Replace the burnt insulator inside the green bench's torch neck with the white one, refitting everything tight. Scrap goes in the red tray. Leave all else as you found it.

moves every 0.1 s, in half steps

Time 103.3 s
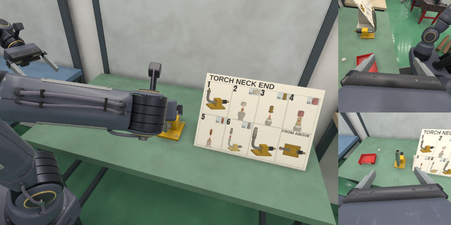C536 R491590381502554584600500497110e416538316 L386595438571553454451492413110e305542401

R498498499 L498498499
B500497500
B501490500
L502500497 B502479499
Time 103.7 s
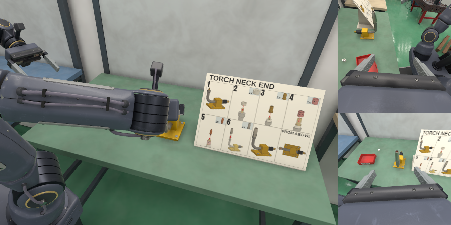C536 R493590380502554584600500497110e418538316 L388595438572553454451492413110e307542401

B504468498
B505460498
B505452498
B506446498
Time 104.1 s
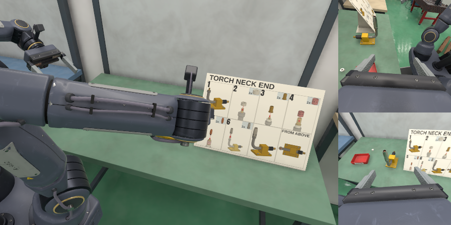C536 R513590376503554584600500497110e434538313 L408595435571553454450492414110e324542398

B507439498
B507435498
B507434497
B507433497
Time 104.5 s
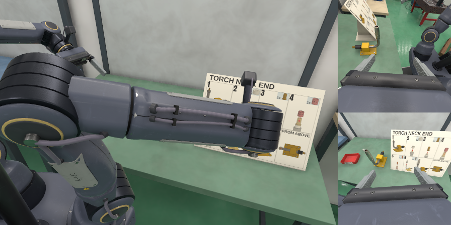C536 R542590370503554584600500496110e462538308 L438595429571553453450492414110e352542394

B507436498
B506440498
B506443497
B505449498
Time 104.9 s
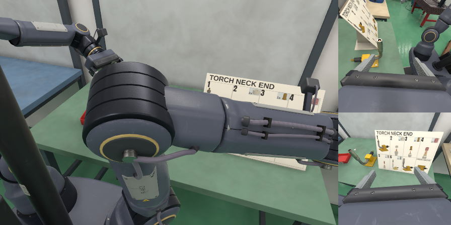C536 R568590364504554584600500495110e488538302 L464595424570553453449492414110e379542389

B505458499
B504467499
B503476499
R497498498 B501487499
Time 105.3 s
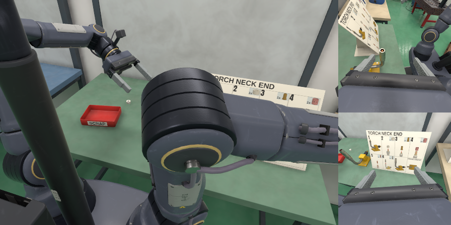C536 R581590362504554584600500495110e503538299 L478595422570553453449491414110e394542387

hold
hold
hold
hold
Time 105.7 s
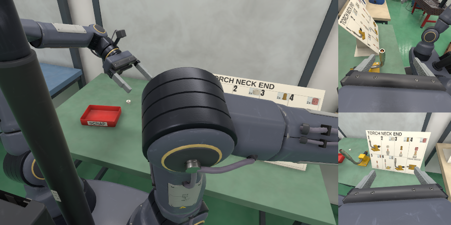C536 R581590361504554584600500495110e504538299 L477595422570553453449492415110e395542387

E501500
E516501
E543503
E578505
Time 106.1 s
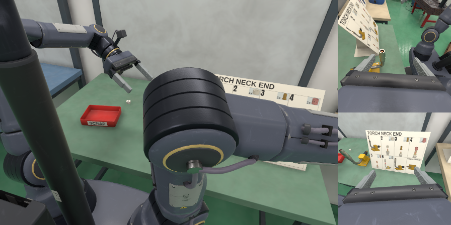C536 R581590361504554584600500495110e504538299 L477595422570553453449492415110e395542387

E607507
E624508
E624508
L497498500 E609507
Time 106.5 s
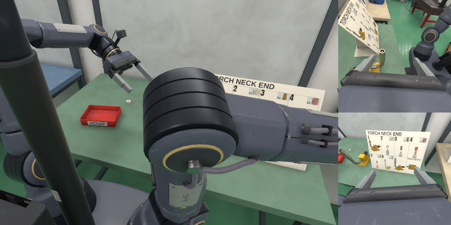C536 R581590361504554584600500495110e504538299 L477595422570553453449492415110e395542387

E578505
R497498499
hold
hold
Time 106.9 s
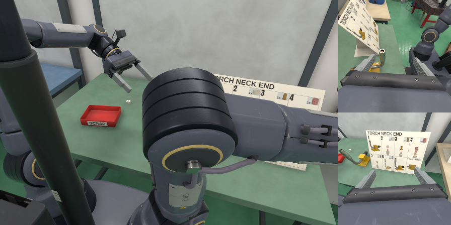C536 R581590361504554584600500495110e504538299 L477595422570553453449492415110e395542387

hold
hold
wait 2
L501504496500496502460
L505508495503490504460
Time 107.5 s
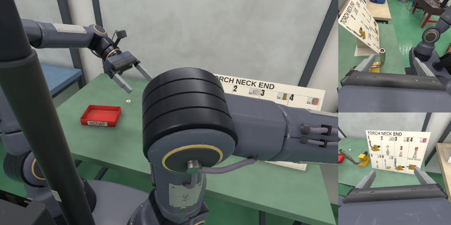C536 R581590362504554584600500495110e504538299 L478596422571554454451491413109e395542386

L511514492505482505460
L515520491506474509460
L519526494506470511469
L522528498507470513500
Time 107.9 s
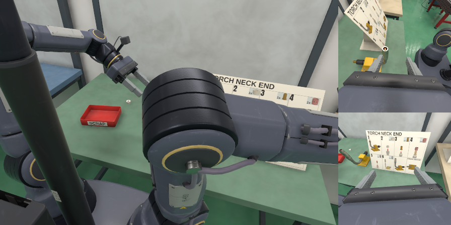C536 R581590361504554584600500495110e504538299 L482601421574561471469492405059e393540380

L522530500507468513500
L521528504508468511500
L522528506508468511500
L524528505509468513500
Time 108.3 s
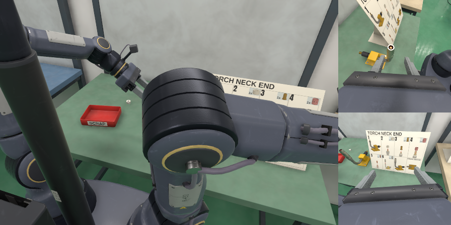C536 R581590361504554584600500495110e504538299 L487608422572569493494496400056e392539376

L524530505507470513500
L526532507506474509500
L532538508505482505500
L538542507503490504500
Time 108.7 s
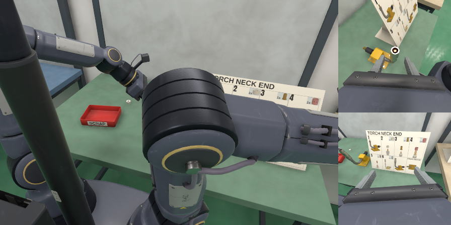C536 R581590361504554584600500495110e504538299 L494616423568573507510500401056e396538377

L537542503
L533536502
L523524502
L513512502
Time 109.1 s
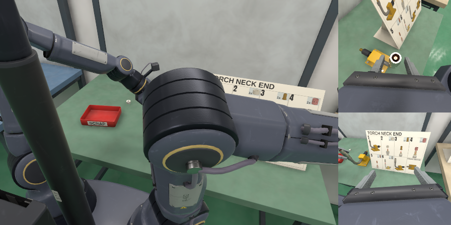C536 R581590361504554584600500495110e504538299 L500623424567573508511500401056e404539383

L504504499
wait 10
L498498498
hold
hold
hold
L498498498500500500476
L498500498
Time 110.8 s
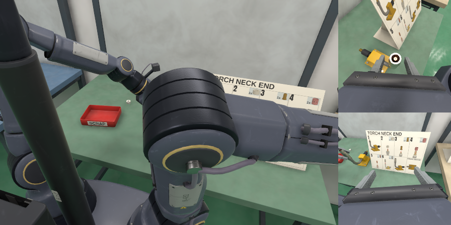C536 R581590361504554584600500495110e504538299 L500623424567573508511500401056e404539383

L498500498
hold
hold
hold
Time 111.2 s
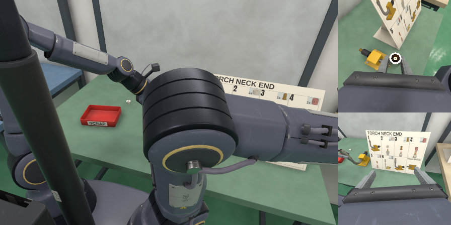C536 R581590361504554584600500495110e504538299 L500623424567573508511500401032e404539383

hold
hold
L498498498500500500483
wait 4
L498496498
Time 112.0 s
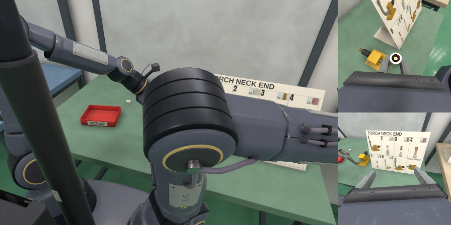C536 R581590362504554584600500495110e504538299 L500623424567573508511500401028e404539383

L498486498
L497474496
L497456496500500500500
L498444498
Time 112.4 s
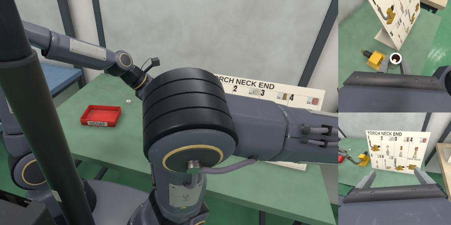C536 R581590361504554584600500495110e504538299 L500617424568573508511500401028e403538381

L496432501
L496426501
L487430505
L470436512
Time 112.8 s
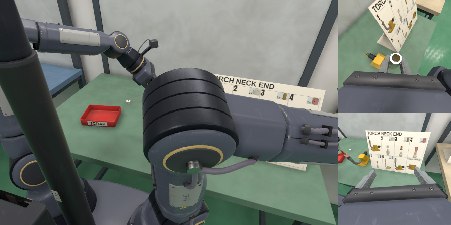C536 R581590361504554584600500495110e504538299 L498601425568573508511500401028e399537375

L449460522
L431490532
L425522535
L425548535
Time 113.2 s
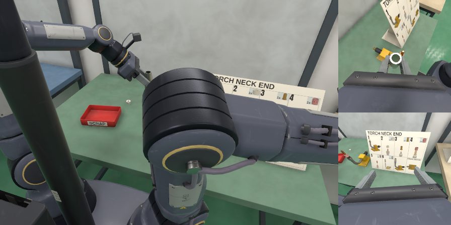C536 R581590361504554584600500495110e504538299 L484602432568573508511500401028e393538372

L437568531
L448580525
L455590519
L464594515
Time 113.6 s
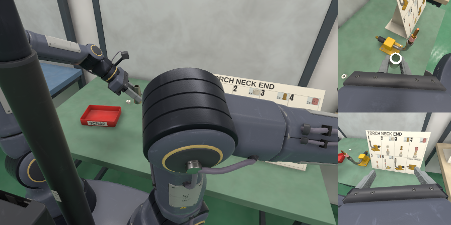C536 R581590361504554584600500495110e504538299 L473621437568573508511500401028e392539376

L474596511
L479596508
L485596505
L490596502
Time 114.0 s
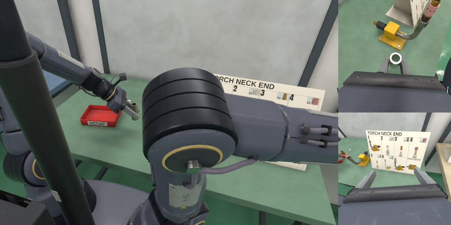C536 R581590361504554584600500495110e504538299 L469643439568573508511500401028e396543389

L492586502
L494574499
L496558499
L498540498
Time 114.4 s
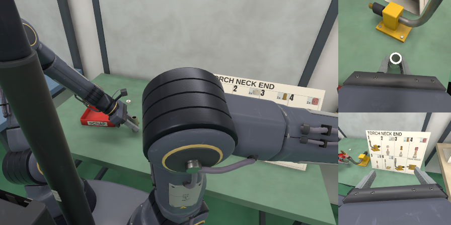C536 R581590362504554584600500495110e504538299 L468658439567573508511500401028e396550402

L500524498
L500512498
L500504498
L498500498
hold
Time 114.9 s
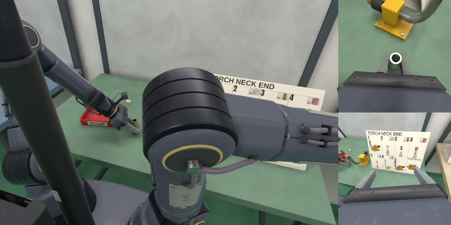C536 R581590361504554584600500495110e504538299 L468661439568573508511500401028e396553405

hold
R496504513496498499460 L500500498500500500518
R494510532491496498460 L498498498
R491518559485494499460 L496490499
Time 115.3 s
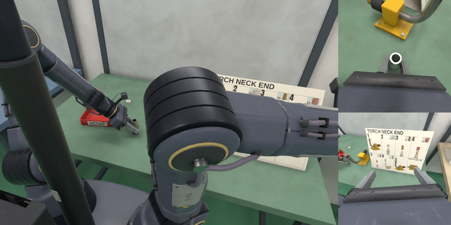C536 R580592367503558581600499497110e505538299 L468660439568573508511500401029e396553405

R487524578481492498500 L491478498
R482528591479492496460 L483458497
R474528595476492495460 L478440494
R464524593475490495460 L476424491502500498500
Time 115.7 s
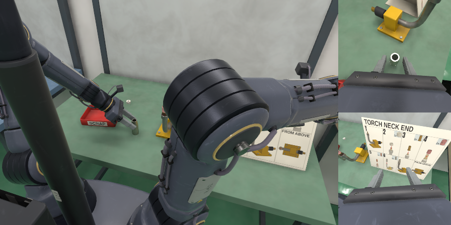C536 R576598387500572570600496504058e512537303 L464650439568573508512500401046e395547397

R453518591475490495471 L475416487501500496500
R444514585476490495500 L479414476501500494500
R435510580477490496500 L482418463501500494500
R426506570477490496500 L488444462499500496500
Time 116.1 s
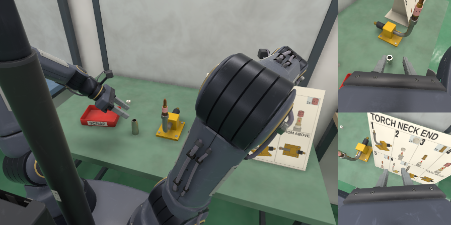C536 R563602406497584555599495513037e522537308 L460632433571570509512501401046e389540379

R418504561477490496500 L494470471
R409500557476490495500 L496486482500500498500
R406496549476492495500
R404494540477492496500
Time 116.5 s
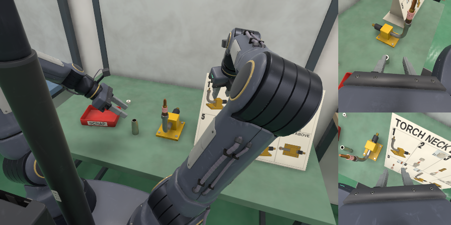C536 R543602418497592538597494521037e534539316 L460630430571570509512500401046e386539373

R406494531477492496500
R422496520481492498500
R443496511487494498500e507504544
R454496505490496500500e480492533
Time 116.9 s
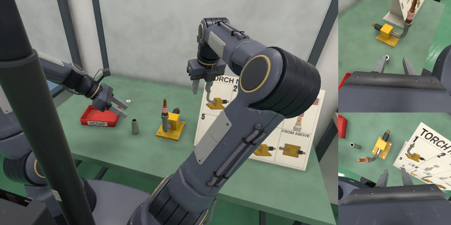C536 R528601422497597526596495527037e541542328 L460630430571570509512500401046e386539373

R456496505490496500500e469488531
R456498507491496498500e465490529
R448498506489496498500e458490533
R440500504485494499500e453490538
